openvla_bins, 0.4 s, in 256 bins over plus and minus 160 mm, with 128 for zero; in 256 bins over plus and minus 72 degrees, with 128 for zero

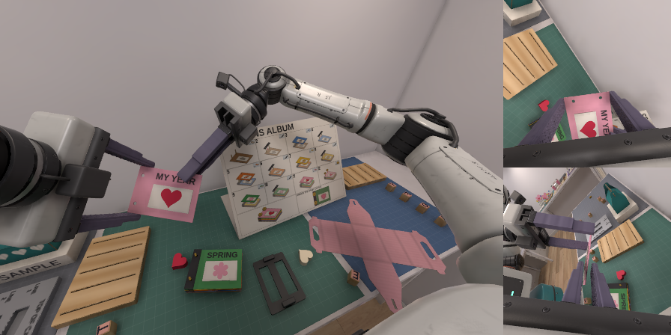R -123 15 339, -64 75 -15, 1 20 98, 15. L -213 41 326, 0 21 98, 15 -97 21, 90. Base. Head -26 36. Camera 1264, 0 -81 -58

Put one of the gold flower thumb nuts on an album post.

132 123 129 128 128 128 0 128 128 128 128 128 128 167 128 128 128 128 128
